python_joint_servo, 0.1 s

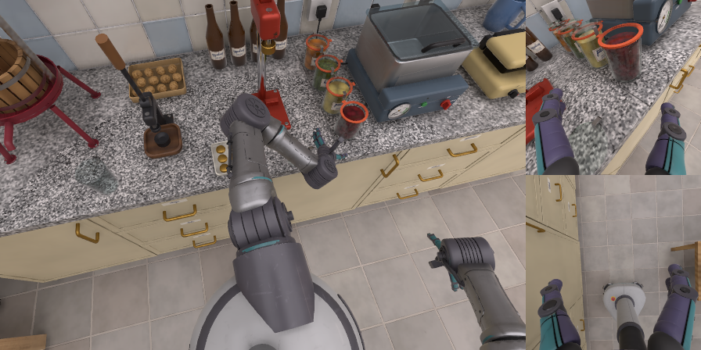R joints 107 -13 52 65 103 54 -15, 417 62 127, 37 1 -93, 3 -100 0, 83, tips 0 -59 91, 8 58 92, -8 58 91. L joints 14 88 128 124 2 81 6, 288 437 101, 52 71 -48, 64 -70 -33, 83, tips 0 56 93, 8 -55 93, -8 -55 93. Torso joints 404. Camera -5 61 762, 10 44 -89, 97 -23 0
right.servo_j([1.865, -0.227, 0.902, 1.142, 1.789, 0.940, -0.268])
right.gripper.move(0.083)
right.move_thumb(0.000, -0.059, 0.091)
right.move_index(0.008, 0.058, 0.092)
right.move_middle(-0.008, 0.058, 0.091)
left.servo_j([0.247, 1.535, 2.235, 2.163, 0.042, 1.406, 0.110])
left.gripper.move(0.083)
left.move_thumb(0.000, 0.056, 0.093)
left.move_index(0.008, -0.055, 0.093)
left.move_middle(-0.008, -0.055, 0.093)
torso.move(0.404)

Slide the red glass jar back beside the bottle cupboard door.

right.servo_j([1.864, -0.228, 0.902, 1.141, 1.790, 0.941, -0.269])
right.move_index(0.008, 0.057, 0.092)
right.move_middle(-0.008, 0.058, 0.092)
left.servo_j([0.281, 1.467, 2.237, 2.085, -0.075, 1.389, 0.324])
